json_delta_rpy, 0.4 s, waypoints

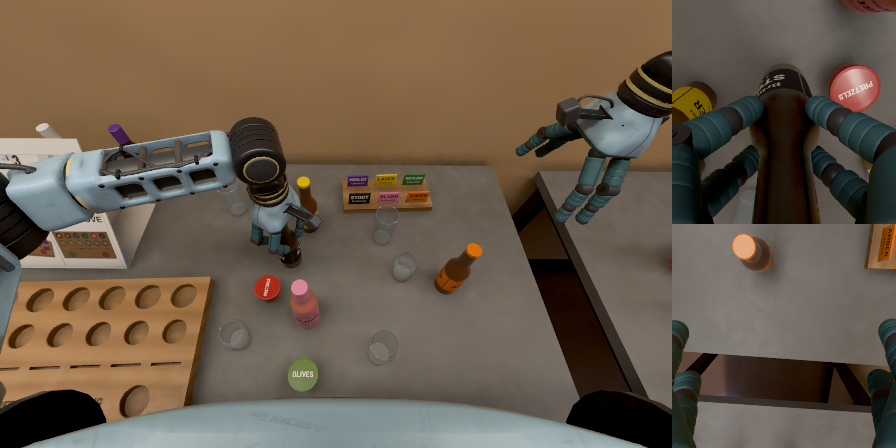R 423 -330 1126, -1 15 -99, 100 8 0, 112, tips 19 -66 131, 19 66 131, -19 66 131, -19 -66 131. L 413 102 971, 0 -1 -100, -85 52 -1, 24, tips 19 20 130, 19 -20 131, -19 -20 131, -19 21 131. Base. Head 0 57. Camera 124 0 1467, 54 0 -84, 0 -100 0

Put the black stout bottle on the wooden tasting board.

{"right": {"position": {"x": -0.3, "y": 0.2, "z": 0.0}, "middle": {"middle_x": 0.0, "middle_y": -0.1, "middle_z": 0.0}}, "left": {"position": {"x": -8.1, "y": 163.1, "z": 7.5}, "rotation": {"roll": 0.7, "pitch": -0.1, "yaw": -19.5}, "grip": 0.08, "thumb": {"thumb_x": -0.5, "thumb_y": -13.2, "thumb_z": -4.5}, "index": {"index_x": 0.0, "index_y": 22.1, "index_z": -9.3}, "middle": {"middle_x": 0.0, "middle_y": 22.1, "middle_z": -9.3}, "ring": {"ring_x": 0.0, "ring_y": -21.4, "ring_z": -8.6}}, "base": {"forward": -0.1, "left": 0.1, "turn_left": 0.0}, "head": {"pan": 0.1, "tilt": 0.0}}
